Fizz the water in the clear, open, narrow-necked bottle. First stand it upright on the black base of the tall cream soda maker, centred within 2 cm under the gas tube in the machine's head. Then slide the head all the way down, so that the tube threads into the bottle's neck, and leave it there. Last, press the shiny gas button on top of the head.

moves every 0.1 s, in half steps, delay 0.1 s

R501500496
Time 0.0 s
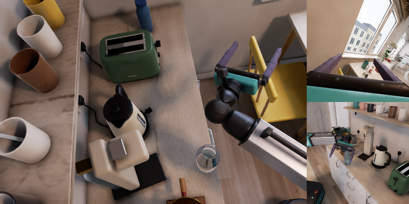C563 R562665373557507582580472447128e540663298

R501496506504494499500
R502490523511486498500
R504484535515478496500
R501478541517472495500
R496478536517466495500
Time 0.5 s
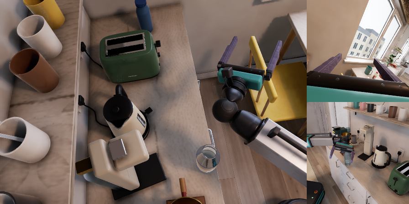C563 R563661381544498590587475457128e549666299

R493480529515464494500
R487482520513464494500
R482486513513464492500
R477490504512462492500
R474496498508462491500
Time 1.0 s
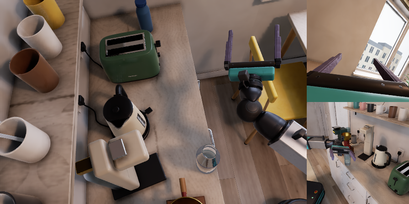C563 R559657387512485598595473484128e566670298

R469500491506462491500
R464504484506462491500
R463510478504462488500
R460514471502464488500
R459518467500464488500
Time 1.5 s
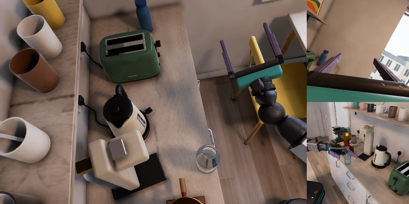C563 R549659383477482596592464515128e580674295

R456524462498462488500
R459530457496462487500
R459534453494464487500
R458538448492466485500
R458544446490466484500
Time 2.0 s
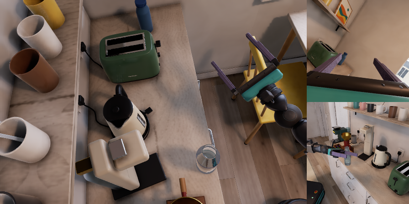C563 R538667372445491583577455546128e590676292

R461546443490466484500
R463548439488466484500
R468550438487466482500
R472554437487468482500
R476556435487468482500
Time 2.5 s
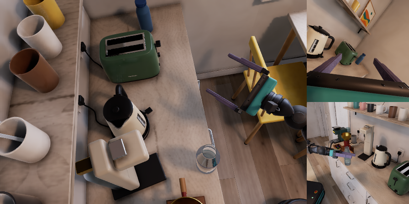C563 R529680358424507565554451569128e595676291

R479558434485468481500
R485560433483470479500
R489560431483472479500
R495560430481472479500
R501560431481472479500
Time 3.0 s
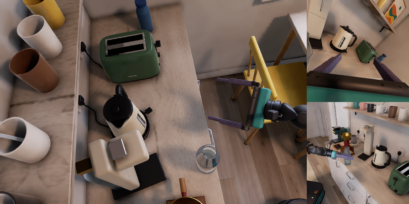C563 R525697339412531537521457588128e599676291

R507558432482474477500
R511558433480476474500
R517556434480476474500
R523554433480476476500
R531550434480478474500
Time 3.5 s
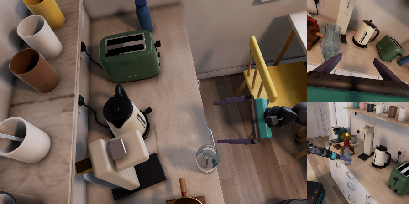C563 R528711324416552512495470595128e600676292

R535548435480478474500
R539544438478480472500
R545540439478480472500
R543532446482484475500
R535522459487488482500
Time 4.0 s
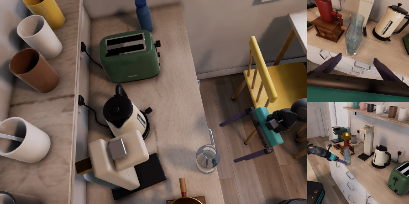C563 R539722308430570486473493596128e600675294

R521512473492492488500
R508506487
hold
hold
hold
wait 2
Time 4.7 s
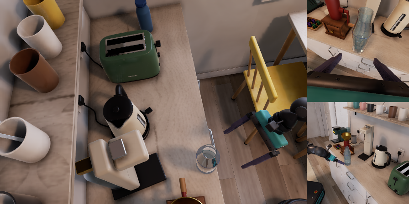C563 R542725303436574479469500595128e599674295

R499500496
hold
R501502496
R501502496
hold
R497502495
R483506491
R468512487500500500493
R450518482
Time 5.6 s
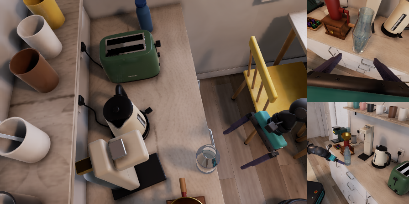C563 R540725302436574479469500595128e596675294

R437522477500500500488
R429524474
R429524474500500500495
R431526476
R435524477
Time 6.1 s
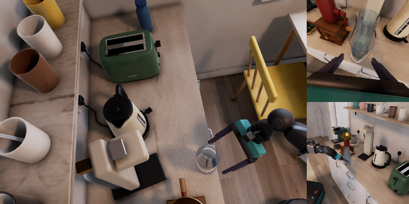C563 R523731297437574479468500595111e581681291

R450518482
R468510487
R485506491
R495502495500500500497
hold
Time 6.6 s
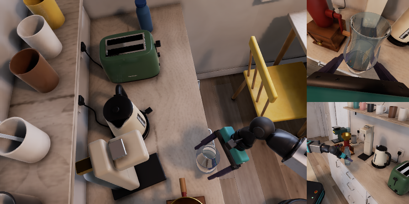C563 R513735294437574479468500595111e573683289

hold
R500500498502500500460
R500500498502500500460
R501502496500500500460
R501502496500500500490
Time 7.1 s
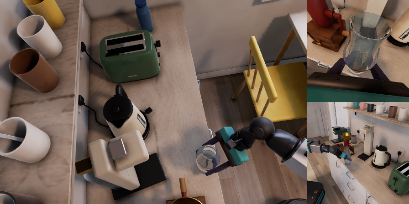C563 R513735294437574479469500595079e574683289

R501502496500500500490
R501502496500500500490
hold
hold
hold
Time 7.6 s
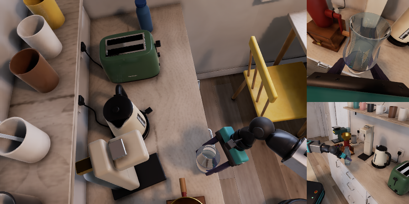C563 R513735294437574479469500595079e573683289

hold
R501490496
R498476498
R483458503
R464452512500498502500
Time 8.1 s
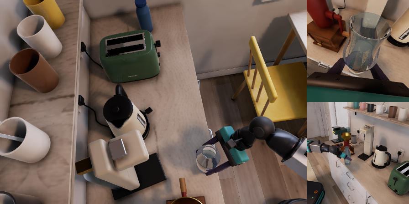C563 R513733294437575479468500595079e573681289

R440464522500496502500
R422482532500496500500
R413492534500494500500
R412496532502494502500
R411498526502496502500
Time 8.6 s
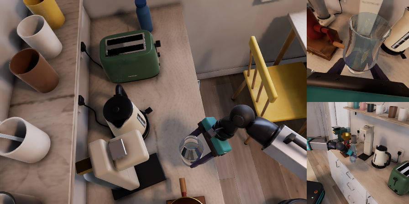C563 R494726302438575476464501593079e552675301

R412502516500496502500
R421508501
R435510487
R457508479502500500500
R477506480
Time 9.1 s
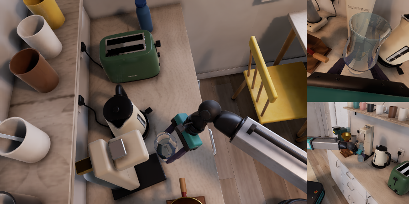C563 R472728304438574474462501592079e534677303

R494500489
R505494493
hold
hold
R509484485
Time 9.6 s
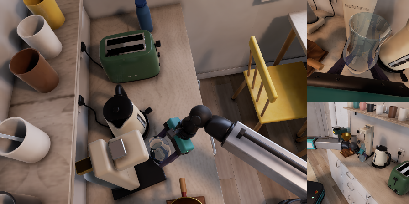C563 R469731302439575474462500592079e536676301

R489492478
R466504470
R455508468
R456506470
R462504471
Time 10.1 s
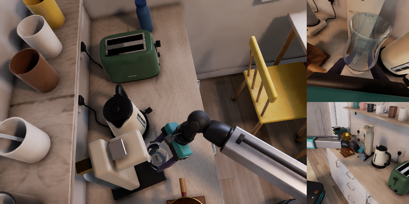C563 R463730296438574474462500592079e528677296

R470498471
R477494470
R480494472
R481498481
R488502488
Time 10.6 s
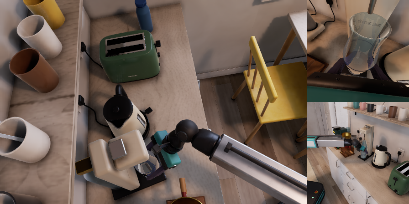C563 R456731290438575474462500592079e523676291

R495502493
R501502494
hold
hold
R500498498
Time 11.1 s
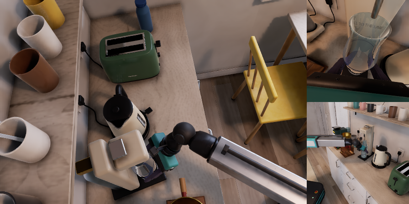C563 R454731289438574474462500592079e522677290

hold
hold
hold
R502498498
hold
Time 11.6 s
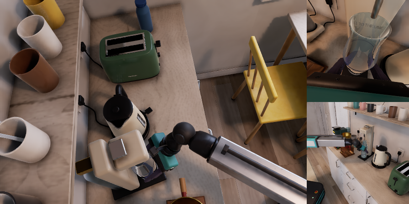C563 R454731289438574474462500592079e522677290

hold
hold
R500500498500500500530
hold
hold
